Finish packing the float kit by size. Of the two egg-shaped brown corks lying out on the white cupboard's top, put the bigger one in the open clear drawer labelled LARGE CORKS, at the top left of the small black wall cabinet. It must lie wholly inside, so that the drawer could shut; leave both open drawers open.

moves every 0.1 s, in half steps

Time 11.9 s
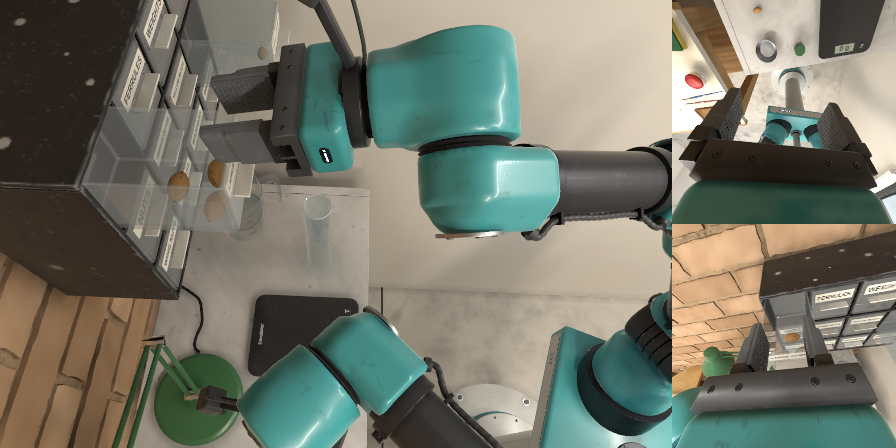C562 R477576315402521503503500600043 L490659260500600500537500593094

R572474499500500500540
R560480497500500498540
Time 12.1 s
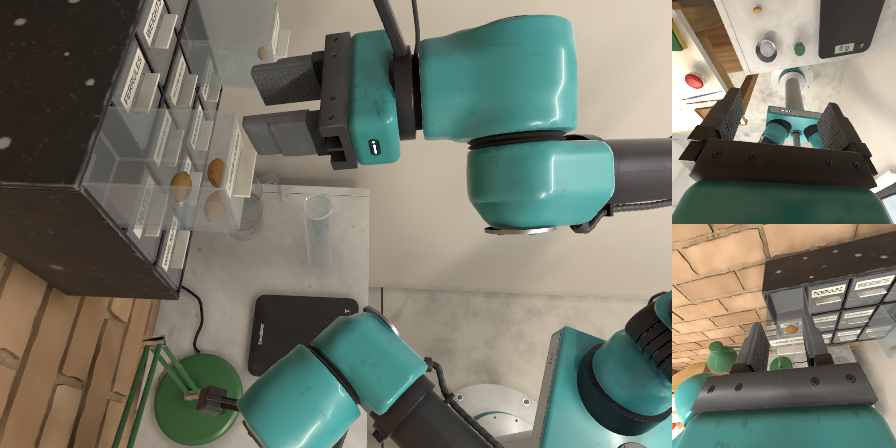C562 R485573315402521503503500600043 L490659260500600500537500593094

R546484497500500498540
R532488500500500500540
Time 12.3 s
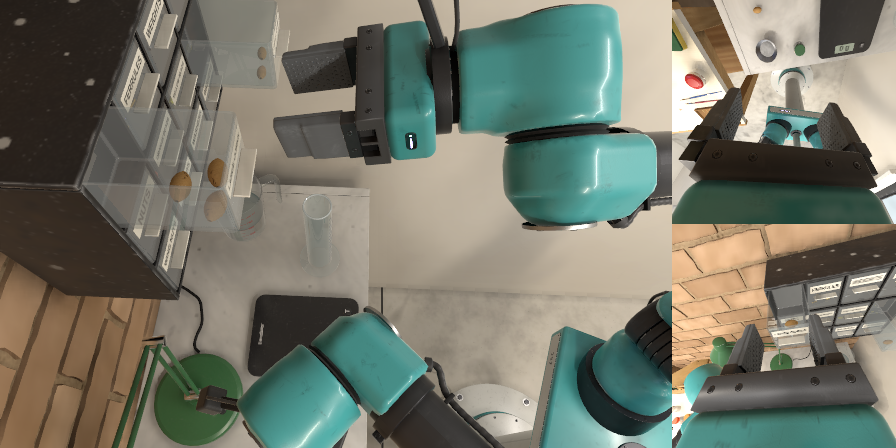C562 R490571315402522503503500600061 L490659260500600500537500593094

R516494501500500500533
hold
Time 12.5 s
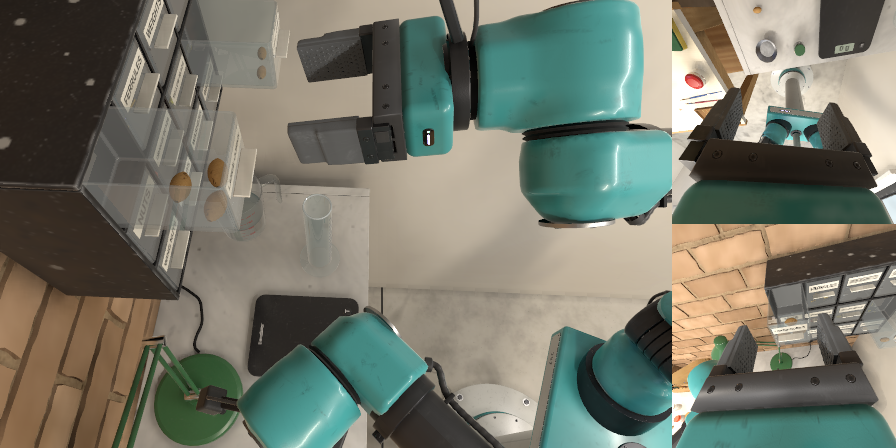C562 R493571315402521504504500600079 L490659260500600500537500593094

hold
hold
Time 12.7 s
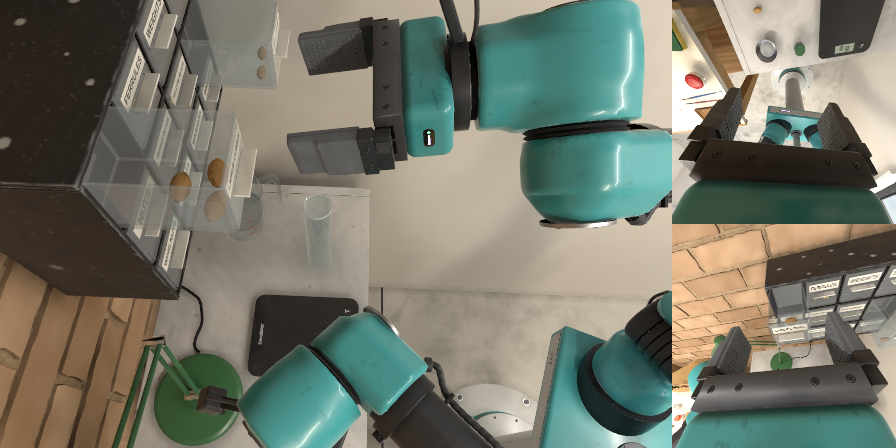C562 R492571315402522503503500600094 L490659260500600500537500593094

hold
hold
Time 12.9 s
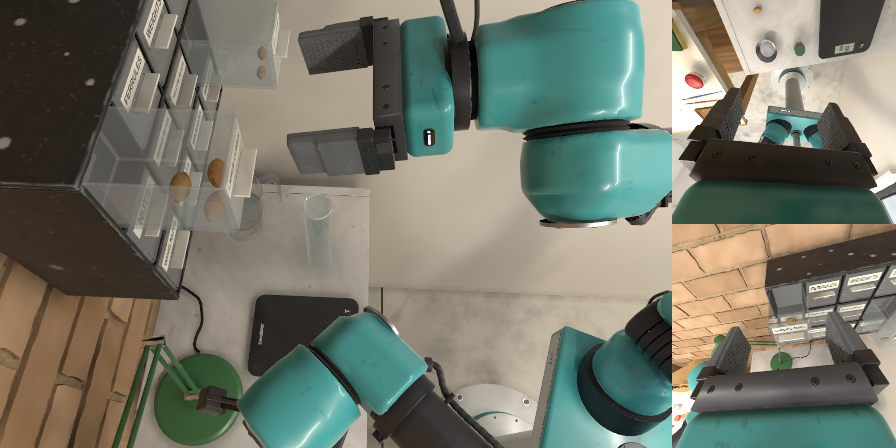C562 R492571315402522503503500600094 L490659260500600500537500593094

hold
hold
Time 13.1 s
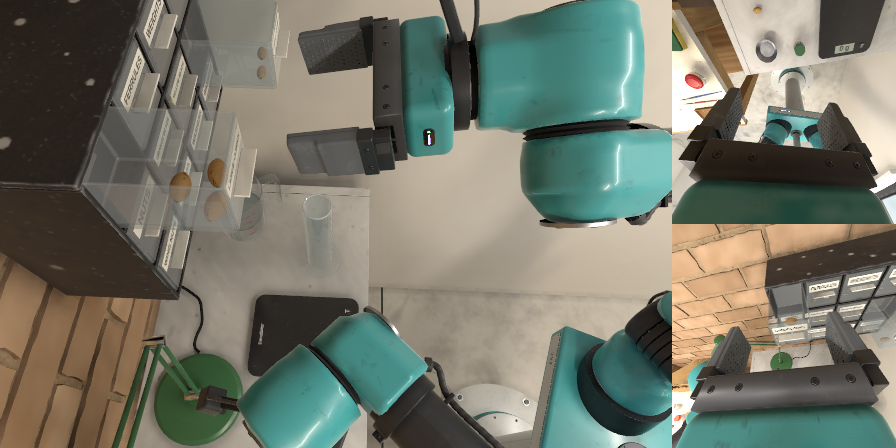C562 R492571315402522503503500600094 L490659260500600500537500593094

hold
hold
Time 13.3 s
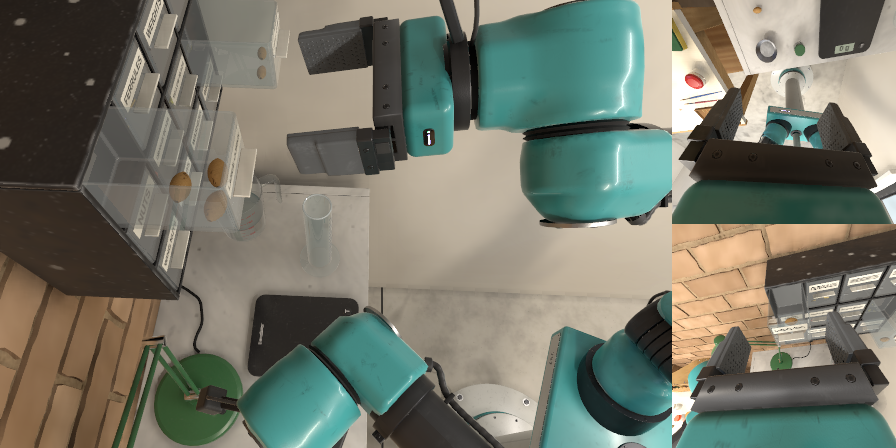C562 R492571315402522503503500600094 L490659260500600500537500593094

hold
hold
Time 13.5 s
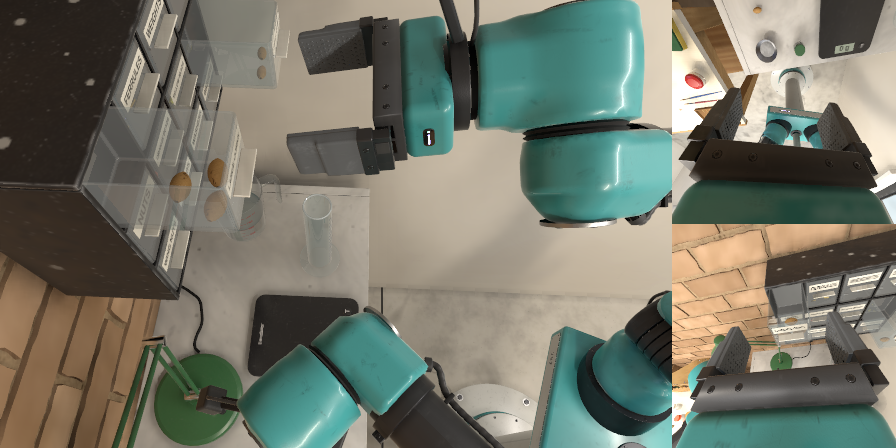C562 R492571315402522503503500600094 L490659260500600500537500593094

done
